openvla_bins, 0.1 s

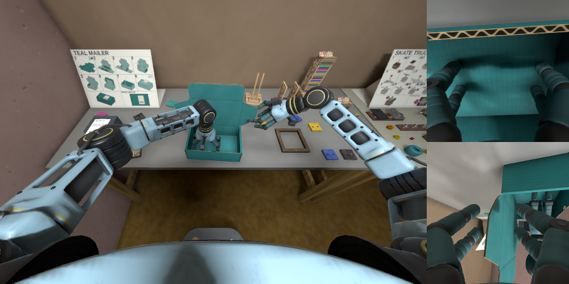R 185 -105 607, -64 14 76, -38 80 -46, 45, tips 18 -30 131, 19 31 131, -19 31 131, -19 -31 131. L -31 20 688, 0 58 81, -99 -11 8, 96, tips 19 56 131, 19 -56 132, -19 -55 132, -19 56 132. Base. Head 0 54. Camera 1407, 0 -58 -81

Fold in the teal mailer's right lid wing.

127 137 123 128 126 126 102 128 128 128 128 128 128 128 128 128 128 128 128 128 128 128 128 128 128 185 128 129 128 128 127 128 128 127 128 128 129 128 128 128 128 128 128
